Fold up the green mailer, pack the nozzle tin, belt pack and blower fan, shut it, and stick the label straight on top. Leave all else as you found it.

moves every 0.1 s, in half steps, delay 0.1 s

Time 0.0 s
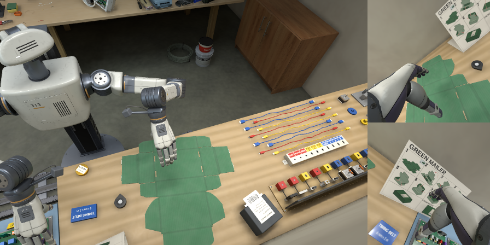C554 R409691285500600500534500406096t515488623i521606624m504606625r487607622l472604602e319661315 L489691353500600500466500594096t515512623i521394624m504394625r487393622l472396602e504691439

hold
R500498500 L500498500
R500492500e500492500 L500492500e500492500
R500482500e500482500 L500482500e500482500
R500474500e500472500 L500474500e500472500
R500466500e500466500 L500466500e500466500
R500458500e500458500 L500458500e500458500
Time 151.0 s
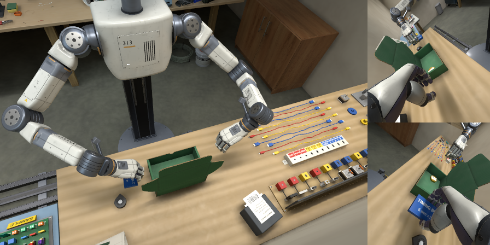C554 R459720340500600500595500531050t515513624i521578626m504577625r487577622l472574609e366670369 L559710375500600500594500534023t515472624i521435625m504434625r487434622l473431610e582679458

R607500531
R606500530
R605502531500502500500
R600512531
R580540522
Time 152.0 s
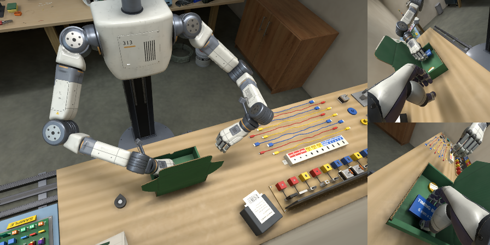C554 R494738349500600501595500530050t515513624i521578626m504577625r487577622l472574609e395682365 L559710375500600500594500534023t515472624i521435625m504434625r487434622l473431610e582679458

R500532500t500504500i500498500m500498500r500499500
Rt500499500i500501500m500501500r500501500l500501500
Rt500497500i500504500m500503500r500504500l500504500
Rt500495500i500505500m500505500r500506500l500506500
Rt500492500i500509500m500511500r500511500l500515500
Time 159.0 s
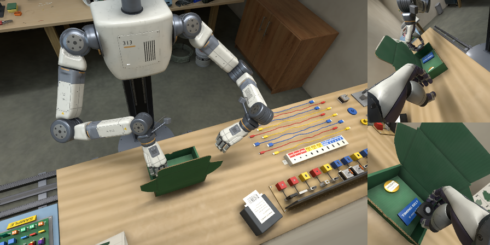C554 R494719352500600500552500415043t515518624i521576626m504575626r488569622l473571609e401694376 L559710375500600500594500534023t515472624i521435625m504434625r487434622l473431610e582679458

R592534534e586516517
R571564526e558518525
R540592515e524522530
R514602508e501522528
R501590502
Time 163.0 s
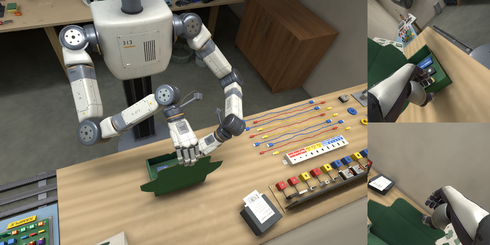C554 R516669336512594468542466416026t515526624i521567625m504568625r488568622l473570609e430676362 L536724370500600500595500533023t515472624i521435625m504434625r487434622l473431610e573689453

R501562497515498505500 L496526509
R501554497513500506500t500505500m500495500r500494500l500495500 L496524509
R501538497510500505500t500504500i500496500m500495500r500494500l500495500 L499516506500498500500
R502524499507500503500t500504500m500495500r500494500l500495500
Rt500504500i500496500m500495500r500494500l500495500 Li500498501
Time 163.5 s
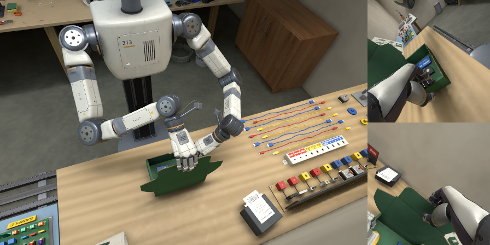C554 R516682337508597479544478413013t515533624i521561625m504560625r488558622l473562609e428680365 L535727371500600499594501534021t515472624i521436624m504435625r487434622l473431610e572690456

R500504500499500498500t500504500i500496500m500495500r500494499l500495500 Li500497501
R499502506487500494500t500504500i500496500m500495500r500494499l500495500e483506499 Lm501498501
R496506512472500489500t500504500i500496500m500495500l500495500 Li501496502
R495508518461500487500t500505500i500496500m500495500l500496500
R495510518458500486500t500501500i500496500r500501500l500497500 Lm500498501
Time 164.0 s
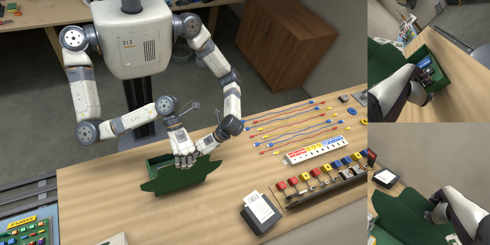C554 R516683338512594467543465416002t515538625i521556625m504553626r488552622l473555609e425682366 L535727371499600499594501534022t515473624i521436625m504435625r487434622l473431610e572690456

R496510517458500486500t500499500i500495500m500500499 L500516504i501495501
R495512515460500485500t500510497i500496499m500497499r500499500 Li501495501
R495514515460500485500t502527489i499489495m501494497r500498499l501498499e468518513
R495516515460500485500t505541478i498481490m501489494r500496498l501498499e470516512 Li501495502
R497518514458500486500t506543475i498480489m501488493r501495498l501497499e474516512 Li501495502
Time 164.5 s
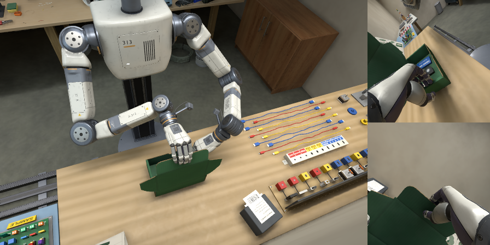C554 R514684341522575438536434434000t515539625i521554625m504552625r488552621l472554610e417688369 L535727372499600499594501534023t515473624i521435625m504434625r487434622l473431610e572690456

R496520512458500486500t506541476r501495498e478518514 Li500499500
R498522511457502485500e481516515 Li500502499
R498526511459502483500i497480490m500487493 Li499503499m500497503
R498532511459500483500l501496499
R498540511460500485500 Li500502499
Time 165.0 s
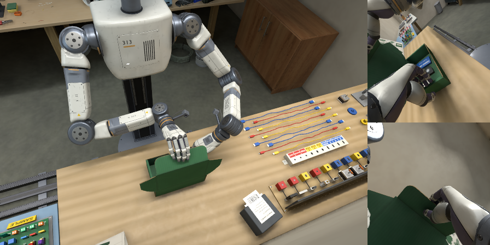C554 R513686345530543415526410464000t516541624i522554625m504552626r488552621l472554610e411692373 L535727372500600499594501533023t515473624i521433626m504435624r487434622l473431610e572690456

R500554507458500486500 Li500502499
R501564502463502486500t504530484i498484492m501489494r500496498l501497499e512514516 Lm500497503
R500556500476500492500t501510496i499494498m501496498r500499499l500501500
R499538498t500499500i501501500m501500500r500502500l499504501
R498528497504500502500t501497500i502502500m500502500r500504501l499506501 Li500499500m500496503
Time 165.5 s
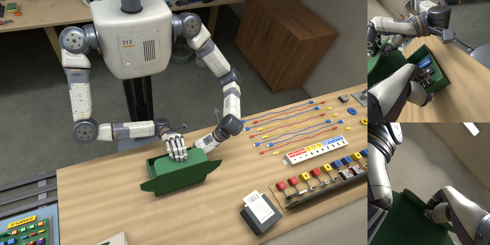C554 R513694347533516407517402489000t515541624i519556625m503554626r488552621l473552609e412694376 L535727372500600498594501533022t515473624i521435625m504435625r487434622l473431610e572690456

R498528494509500504500t500498500i501499499m500499499r500501500l499503500
R502528492512502504500t500497500i501499499m500499499r500502500l500504500
R502528489512502504500t500494500i501502499m501504498r500508500l500508500
R501530487513502506500t499486500i500509499m501509497r500515499l500512500
R503530486513500506500t499490500i499503499m501503497r500509499l500507500 Lm500496503
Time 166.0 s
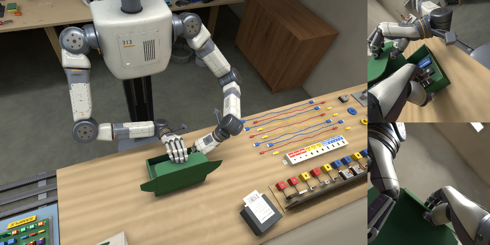C554 R512699346533522408519403483015t516535624i522565626m503565627r487560622l472561610e412696377 L535727372500600498594501533023t515473624i521434625m504435625r487434622l473431610e572690456

R505526485513500506500t499488500i499509498m502507497r500510500l500511500 Lm500495503
R504518491512500504500t500495500i499505498
R494484513511502502500r500504500
R481448538513502501500m501496498r500501500e483498499 L504512502
R469434548522504501500i499497500m500495499e479500501 L504502502
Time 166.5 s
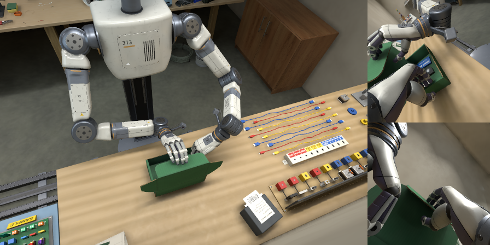C554 R511698349532532411521406474039t515522624i521578624m505575624r487572621l472574610e410696378 L535727372499600499594501533023t515473624i521434625m504435625r487434622l473431610e572690456

R460444542532506499500i500497500m499496500 L504490502503498498500t500501500i500499500m500493503r500498500l500499500
R456458532538508497500i500495501m499497501 L502472511503486505500
R453464523539510499500t500504500i501497501m499498501r500496500l500496500 L502456518506472513500r500499500
R449470509539510499500i500497501m500497501 L511458521506464517500m500503498
R446478496538508497500i500496500m500502501e476500503 L525470517505462518500
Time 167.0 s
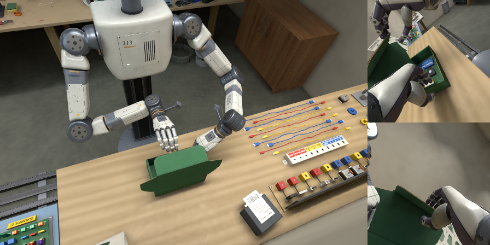C554 R500688357527558423517418445032t515525624i521572625m504571625r487569621l472571610e405698381 L536720375493600502588505548027t515473624i521433625m504429628r487432622l473431610e574689461

R442484480538508497500i500496500e469494496 L532480513505462518500m500504498
R440488469539508499500t500499500i500501500m500501500e465492494 L534484512507462519500
R440490465541510498500t501509498i500497499m500496499e466492495 L534484512507464519500
R440492465540510496500t500501500i500498500m500496500e465490494 L535484514506462517500
R440492465538508497500t500499500m500496500 L534484512505462518500
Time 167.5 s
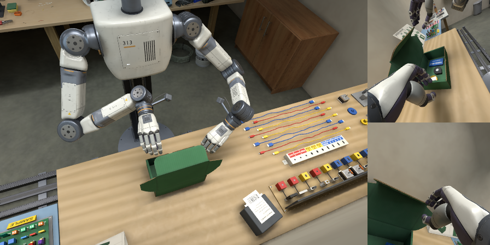C554 R485685351525579445511441420023t516531623i521568625m504570625r487568621l473570610e396696380 L543715378477597502567515573025t515473624i521433625m504432626r487432622l473431610e576688472

R439492463539508499500t500510498i500495500m500498500 L534484509505462518500
R442492464539508499500t500498500i500499500m500498500 L532486501505464518500
R442494464538508497500t501508498i500496499m500498499 L530486495506464517500
R442498461540506496500t499493502i500502501m500500501e461482494 L527488487506462517500
R443504455540504492500e454482498 L525486480506462517500
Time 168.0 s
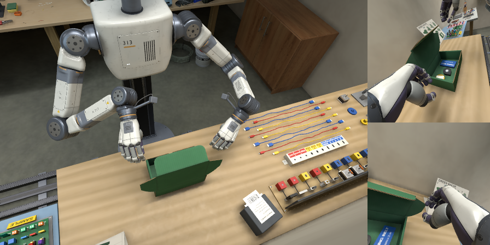C554 R472684344524592469505467406018t516533623i521565624m504567624r487568621l473570610e390694378 L550711378463593497541519589025t515473624i521433625m504432626r487432622l473431610e576687479

R451516448536498486500 L521488470506462517500
R462530444530490481500t500497500i500501500 L522488460505462518500
R477542441522484474500 L522490456505462518500
R490550443514480470500 L521490454505462518500
R500556443509478466500 L518490453506462517500
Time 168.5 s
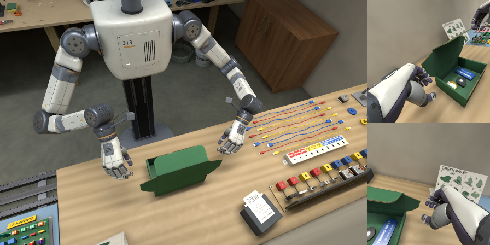C554 R463690332539592496509492401026t515527624i521567626m504568626r487568621l473570610e376691382 L555708369451587487507518598025t515473624i521433625m504432626r487432622l473431610e574689479

R505556445506478465500 L518490453505462516500e483518473
R508558445505478466500 L518490453505464516500
R507556448503480467500 L519490455505462518500
R504538465501488478500 L519488455505462518500
R502518485 L517490459506464517500
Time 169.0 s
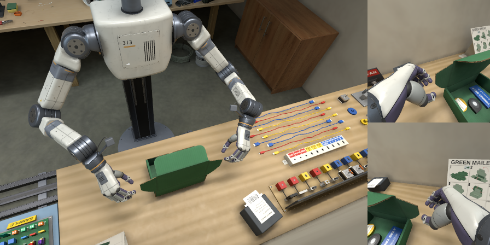C554 R465704318563577510525493403026t515526624i521567625m504568626r487568621l473570610e368692390 L559705356444579473470511595025t515473624i521433625m504432626r487432622l473431610e570694471

R503504501499498498500 L512492471504476510500
hold
hold
hold
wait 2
R527500513 L471500495
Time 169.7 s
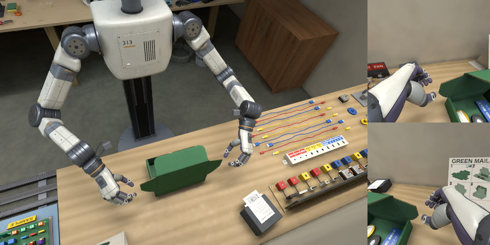C554 R465704318564576511526492404026t515526624i521567625m504568626r487568621l473570610e368692390 L561704352444577469460508591025t515473624i521433625m504432626r487432622l473431610e568695468

R550500527t500505500i500495500m500494500r500495500l500495500 L443500489t500495500i500503501m500506500r500506500l499505500
R561500530 L434500485
R549500521i500494500m500494499r500495500l500494500 L450500484i500504500m500506500r500506500l500506500
R534500512t500504500i500494500m500494499r500495500l500494500 L466500488t500496500i500507500m500506500r500506500l500506500
R520500506t500503500i500494500m500494500r500495500l500494500 L479500492t500496500m500506500r500506500l500506500
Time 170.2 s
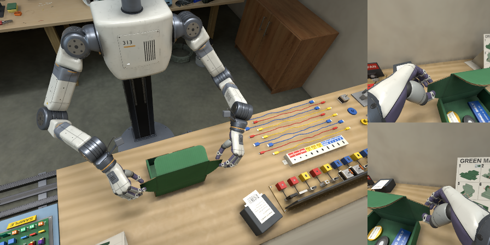C554 R475704323564576511526492404016t515531624i521562626m504562626r487563621l473565610e375696390 L550704350444577469460508591017t515469624i521436626m504438626r487438622l472435610e565698465

R508500502t500504500i500494500r500495500l500494500 Lt500496500i500506500m500506500r500506500l500506500
R503500501500504500500t500504500i500494500m500495500r500495500l500494500 L496502500500498500500t500496500i500507499m500506499r500506500l500506500
R499500506500516500500t500504500i500494500m500494500r500495500l500494500 L497502507500486500500t500496500i500507499m500506499r500506499l500506500
R499500513500530500500t500504500i500495500r500495500 L495502510500470500500t500495500i500506500
R497500518500538500500t500504500m500498499r500495500 L492500514500460500500t500498500i500503500m500501500r500501499l500503499
